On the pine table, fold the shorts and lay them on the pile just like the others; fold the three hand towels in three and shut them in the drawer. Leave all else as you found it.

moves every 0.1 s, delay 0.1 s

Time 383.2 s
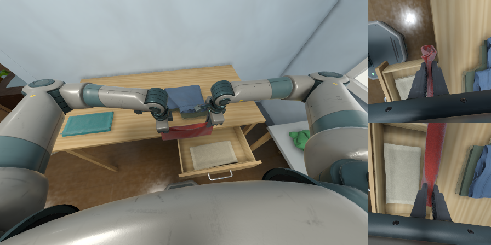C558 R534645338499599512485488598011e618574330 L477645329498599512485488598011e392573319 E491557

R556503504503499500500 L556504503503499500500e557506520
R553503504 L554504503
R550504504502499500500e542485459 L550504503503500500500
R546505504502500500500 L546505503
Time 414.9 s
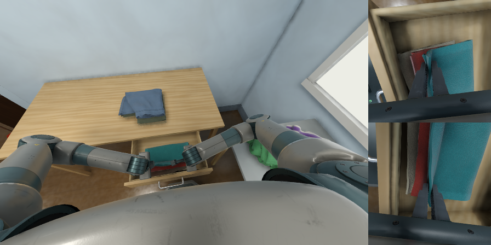C558 R505698305496597522484477596008e586620320 L448698295496597522484477596011e371606286 E491557

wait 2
R501500497498500499500 L500499497498500500500
R501500494496500499512 L501499494496500499511
R501499492494500499500 L501499492494500499500
R501499491493500499516 L501499491493500499511
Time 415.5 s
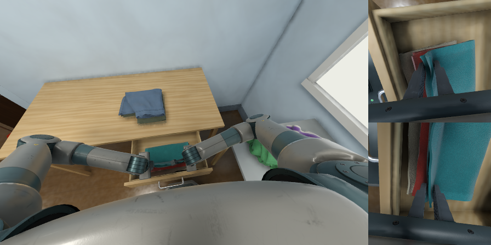C558 R505698304497598520484480597020e586620320 L448698294497598520484480597022e371605286 E491557

R501499492493500499500 L502499491493500499500
R501499491493500499512 L502499492493500499511
R501499491493500499500 L502499491493500499500
R502499491493500499500 L502499491493500499500
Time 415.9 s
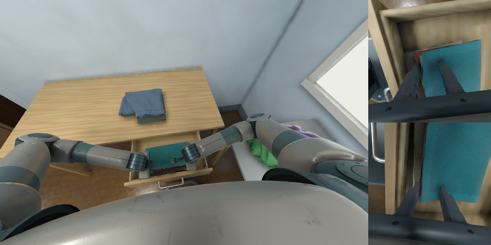C558 R506698301498599513484487598044e586620321 L449698292498599513484487598044e370604286 E491557

hold
R501499496 L501499496497500499500
hold
R500499498499500500500
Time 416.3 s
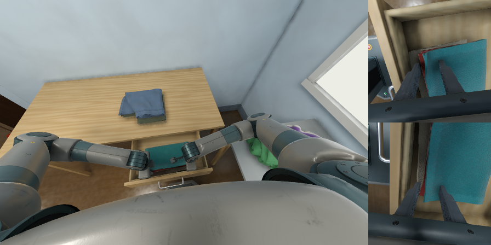C558 R506698300499600508484492598044e586619321 L449698290499600507484492598044e370603287 E491557

hold
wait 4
R500500500
hold
hold
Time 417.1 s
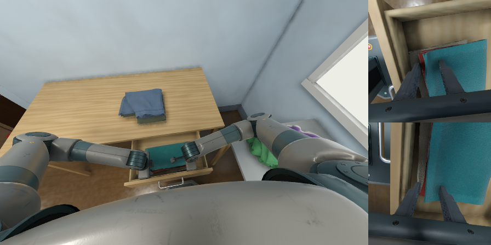C558 R506698299499600507484493598044e586619321 L449698290499600507484493598044e370603287 E491557

R500500499
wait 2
R501493499499500500500 L501493499498500500500
R501487499497500500500 L501487499497500500500
R501480499496500499500 L501480499496500500500e498485510
R501477498496500499500 L500476498496500500500e496483510
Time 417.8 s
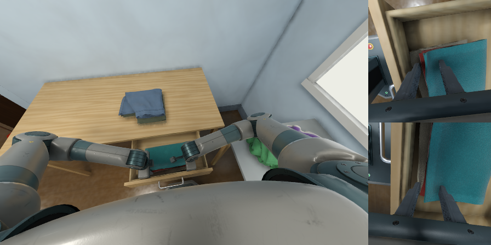C558 R506697299499600506484494599044e586618322 L449697290499600506484494599044e370602288 E491557

R501474498496500499500 L500473498496500499500e496481509
R500471498497500499497 L500471498497500499497
R500468498 L501469497
R503467498 L501469497498500500500
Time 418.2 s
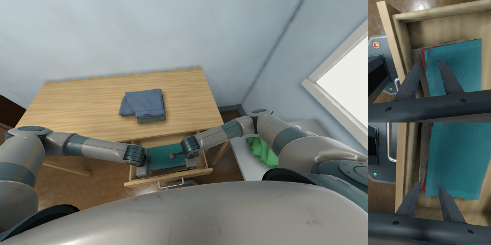C558 R506689299499600502484498599041e586615324 L449689290500600502484498599041e368597290 E491557

R515465502499501500500e513479512 L503476493
R529463507 L506484490
R541464510499502500500 L508492487
R547465512 L509495486500500500497
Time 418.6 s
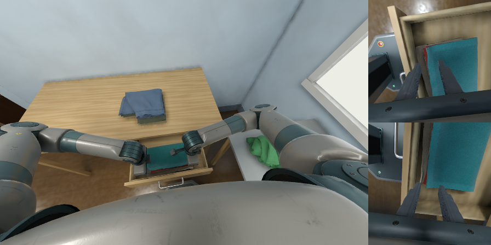C558 R509679300500600501484499599041e589610328 L450681288500600500484500599041e368593292 E491557

R551468513500502500500 L509496486
R553471514500502500500 L509496485500500500497
R555474514 L509496485
R556477515 L509497485
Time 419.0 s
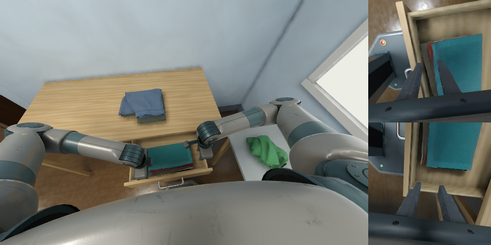C558 R524669304499600500486500599041e606599327 L452680284500600500484500599036e370596292 E491557

R559480516500501499500 L509497485
R561482517e564455468 L509497485
R564484518 L509497485
R562485517 L508497486500500500497
